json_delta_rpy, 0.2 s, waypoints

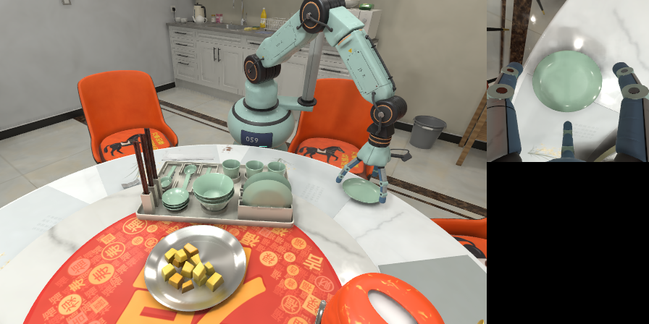R 364 404 42, 0 0 -100, 83 -55 0, 142, tips 0 -82 146, 71 41 147, -71 41 147. Base. Camera 1139 129 569, -83 -14 -54, -18 98 2

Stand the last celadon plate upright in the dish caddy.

{"arm": {"position": {"x": -0.1, "y": 0.0, "z": -19.9}, "thumb": {"thumb_x": 0.0, "thumb_y": 0.1, "thumb_z": 0.1}, "index": {"index_x": 0.0, "index_y": 0.1, "index_z": 0.0}, "middle": {"middle_x": -0.9, "middle_y": 0.6, "middle_z": 0.4}}, "base": {"forward": -0.1, "left": -0.1, "turn_left": 0.0}}
